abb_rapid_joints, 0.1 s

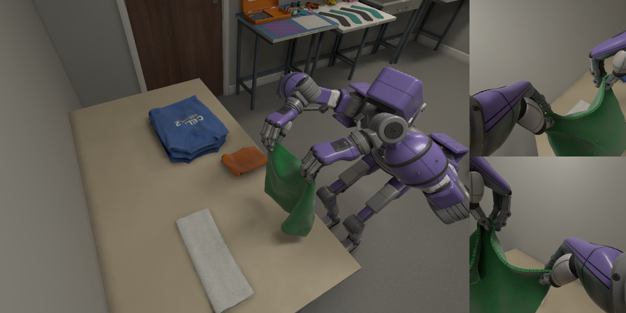R joints 142 36 -66 98 58 -73 57, 653 -57 1092, 43 26 -86, 88 10 47, 0, tips 18 37 126, 19 53 126, 4 49 126, -12 47 122. L joints 151 35 -68 85 72 -79 36, 646 103 1130, 34 -9 -93, -90 25 -36, 0, tips 16 -42 123, 21 -57 125, 4 -54 124, -12 -53 122. Torso joints 222. Base. Camera 1061 418 1697, -34 -60 -73, -88 48 2
T_ROB_R: MoveAbsJ [141.5,35.5,-66.0,97.6,57.9,-72.8,57.4], vmax, fine, tool0;
T_ROB_R: g_MoveTo 0.0;
T_ROB_R: Set_thumb [18.1,36.7,126.3];
T_ROB_R: Set_index [19.3,52.8,126.1];
T_ROB_R: Set_middle [3.7,48.9,125.9];
T_ROB_R: Set_ring [-12.3,46.8,121.9];
T_ROB_L: MoveAbsJ [151.0,34.9,-68.2,85.5,71.5,-79.1,36.2], vmax, fine, tool0;
T_ROB_L: g_MoveTo 0.0;
T_ROB_L: Set_thumb [16.2,-41.9,122.6];
T_ROB_L: Set_index [21.3,-56.8,124.6];
T_ROB_L: Set_middle [4.2,-54.3,123.9];
T_ROB_L: Set_ring [-12.5,-52.6,122.1];
Set_torso [221.5];
Set_base [0.0,0.0,0.0];

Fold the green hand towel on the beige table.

T_ROB_R: MoveAbsJ [144.8,33.7,-65.4,91.8,65.4,-74.9,46.2], vmax, fine, tool0;
T_ROB_R: Set_thumb [17.9,66.0,114.2];
T_ROB_R: Set_index [19.7,38.9,120.3];
T_ROB_R: Set_middle [4.7,40.7,121.6];
T_ROB_L: MoveAbsJ [150.4,35.4,-67.2,85.0,73.8,-78.4,32.8], vmax, fine, tool0;
T_ROB_L: Set_thumb [17.0,-57.9,115.6];
T_ROB_L: Set_index [20.2,-47.1,121.4];
T_ROB_L: Set_middle [4.4,-52.3,122.6];
Set_base [0.1,0.1,0.0];
